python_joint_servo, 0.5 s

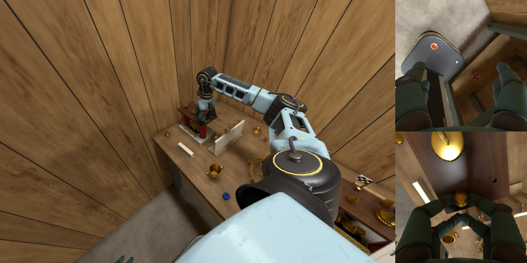R joints 62 70 -55 88 -100 98 -58, 480 -439 933, 0 0 -100, -30 -95 0, 17, tips 18 -16 130, 19 17 131, -19 6 127, -19 -5 127. L joints -42 12 0 132 -150 81 -40, 240 171 709, 11 -37 -92, 67 -65 34, 112, tips 19 66 131, 19 -66 131, -19 -66 131, -19 66 131. Torso joints 671. Base. Head -42 45. Camera 112 -56 1374, 53 -47 -71, -67 -74 0
right.servo_j([1.079, 1.219, -0.962, 1.533, -1.744, 1.705, -1.013])
right.gripper.move(0.017)
right.move_thumb(0.018, -0.016, 0.130)
right.move_index(0.019, 0.017, 0.131)
right.move_middle(-0.019, 0.006, 0.127)
right.move_ring(-0.019, -0.005, 0.127)
left.servo_j([-0.727, 0.204, -0.001, 2.311, -2.621, 1.413, -0.696])
left.gripper.move(0.112)
left.move_thumb(0.019, 0.066, 0.131)
left.move_index(0.019, -0.066, 0.131)
left.move_middle(-0.019, -0.066, 0.131)
left.move_ring(-0.019, 0.066, 0.131)
torso.move(0.671)
base.move(0.000, 0.000, 0.000)
head.move(-0.731, 0.784)

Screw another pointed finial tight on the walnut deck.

right.servo_j([1.076, 1.125, -0.918, 1.469, -1.798, 1.746, 0.246])
right.gripper.move(0.002)
right.move_thumb(0.018, -0.002, 0.125)
right.move_index(0.019, -0.005, 0.121)
right.move_middle(-0.019, -0.005, 0.122)
right.move_ring(-0.019, 0.007, 0.121)
left.servo_j([-0.728, 0.204, 0.000, 2.312, -2.621, 1.412, -0.697])
